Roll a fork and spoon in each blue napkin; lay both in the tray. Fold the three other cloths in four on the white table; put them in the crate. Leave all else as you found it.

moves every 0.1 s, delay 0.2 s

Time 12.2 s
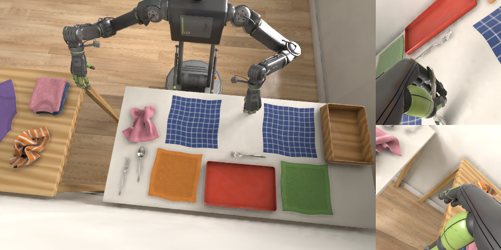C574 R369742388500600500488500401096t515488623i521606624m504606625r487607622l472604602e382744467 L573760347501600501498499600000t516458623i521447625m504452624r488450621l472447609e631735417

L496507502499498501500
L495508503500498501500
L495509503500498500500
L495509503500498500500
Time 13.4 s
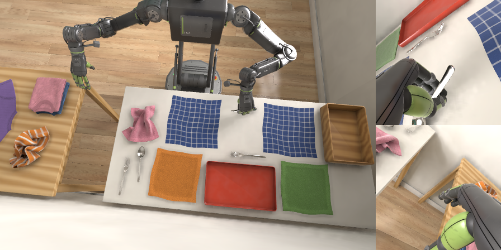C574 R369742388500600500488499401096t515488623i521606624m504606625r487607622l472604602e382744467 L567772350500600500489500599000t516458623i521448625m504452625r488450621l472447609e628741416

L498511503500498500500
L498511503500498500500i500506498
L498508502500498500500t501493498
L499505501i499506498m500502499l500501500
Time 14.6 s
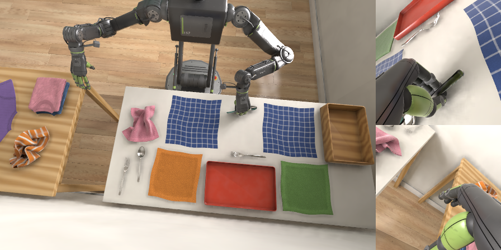C574 R369742388500600500488500401096t515488623i521606624m504606625r487607622l472604602e382744467 L565779351500600500485500599000t515457623i521448625m504452625r488450621l472448609e626745416

Li500482500m500485500r500488500l501486500
Li500489500m500488500r500491500l501493499
Lt500504500l500493499
Li500499500
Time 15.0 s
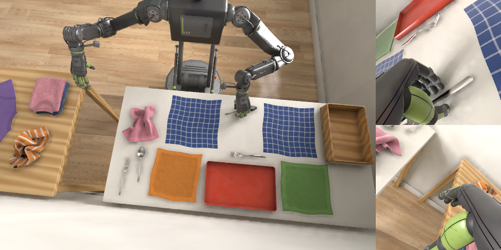C574 R369742388500600500488500401096t515488623i521606624m504606625r487607622l472604602e382744467 L565779351500600500485500599031t514477624i521429626m504432625r488431622l472430610e626745416

hold
Ll500499500
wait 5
L501498500
L501496500
L501494501
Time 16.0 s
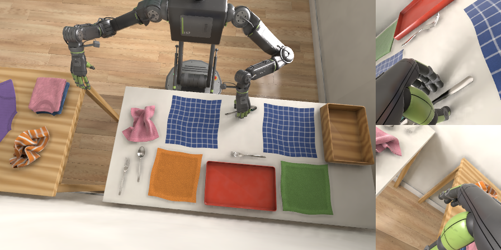C574 R369742388500600500488500401096t515488623i521606624m504606625r487607622l472604602e382744467 L565779351500600500485500599035t515478624i521428626m504428625r488428622l472426609e626745416

L501494501
hold
hold
hold
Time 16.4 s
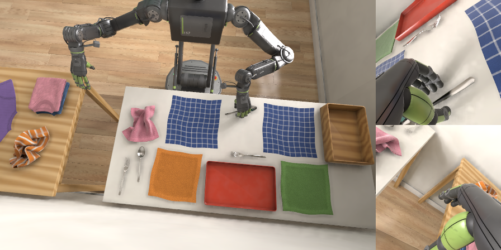C574 R369742388500600500488500401096t515488623i521606624m504606625r487607622l472604602e382744467 L565777351500600500485500599035t515478624i521428626m504428625r488428622l472426609e626744416

Lt500501500i500498500
Lt500508502i501490502m500494501r500505498l500501500
Lt500520502i501480502m501483502r501522485l503515496
Lt500528500i502472499m502473501r502532464l506532480
Lt501525497m502473499r502525455l506533462
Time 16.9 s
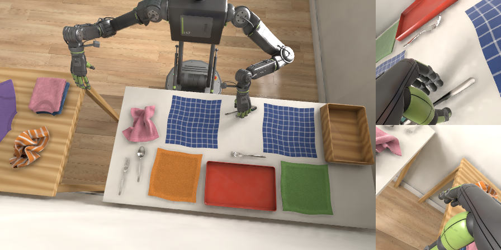C574 R369742388500600500488500401096t515488623i521606624m504606625r487607622l472604602e382744467 L565777351500600500485500599045t514483626i521422627m504425626r488431620l473427609e626744416

Li502487497m501482498r501510465l502518459
Ll502504475
Ll500498490
Lr501500498l500499497
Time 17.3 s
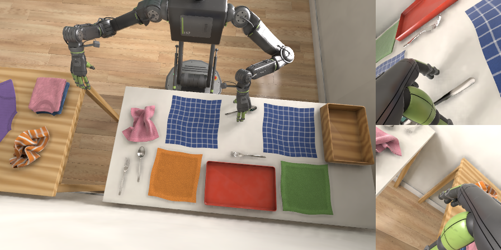C574 R369742388500600500488500401096t515488623i521606624m504606625r487607622l472604602e382744467 L565777351500600500485500599096t515511624i524396625m506395626r490461572l478462567e626744416

Lt500489501i500512501m500512500r500499496l500499497
L502499501
L505499501t500486501i500512500m500511500r500499498
L507500502500499500500t500488500i500510500m500511500
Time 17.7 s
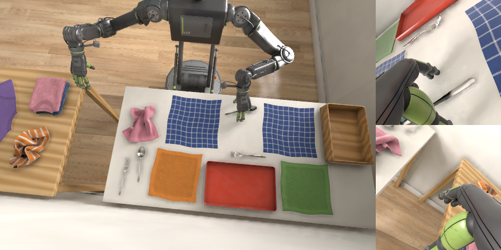C574 R369742388500600500488500401096t515488623i521606624m504606625r487607622l472604602e382744467 L566777351500600500485500599084t515503624i524405626m506403626r490460567l478461560e627744416

L507500502t500488500i500511500m500512500
L507500502t500488500i500511500m500512500
L507500502500499500500t500489500i500511500m500512500
L507499502t500490500i500512500m500512500
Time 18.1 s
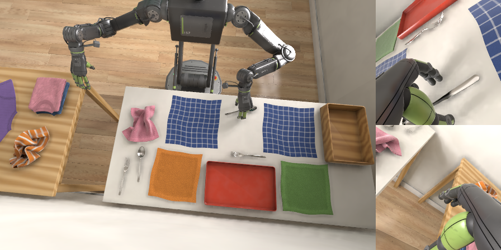C574 R369742388500600500488499401096t515488623i521606624m504606625r487607622l472604602e382744467 L568777352500600500484500599060t515490625i524416626m506415626r490460566l478461560e628743417

L507499502t500491500i500513500m500513500
L507500502t500490500i500506500m500506500
L507500502500499500500t500497500i500505500m500506500
L507500502t500496500
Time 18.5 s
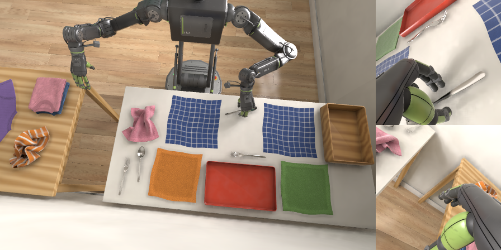C574 R369742388500600500488500401096t515488623i521606624m504606625r487607622l472604602e382744467 L571777352500600500483500599032t515478625i524431626m506431626r490460566l478461560e630741420

L507499502500499501500t500498499i499503499m500503499
L507499501t500491498i499505499m500505498r500500498l501500498
L507499501500499500500t500498500i500500499m501500500r500500499l501500500
L506500501i500499500m500499500r500500501
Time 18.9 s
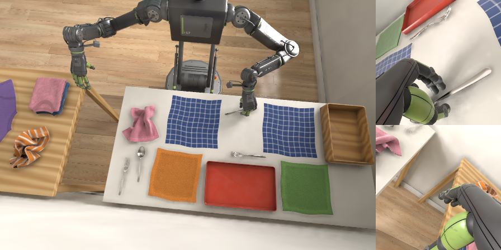C574 R369742388500600500488500401096t515488623i521606624m504606625r487607622l472604602e382744467 L573777353499600500481500598023t515473624i523435625m506435625r490460566l478461560e632740422

L503500501m500498501r500500501
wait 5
L501500501
L501502501
hold
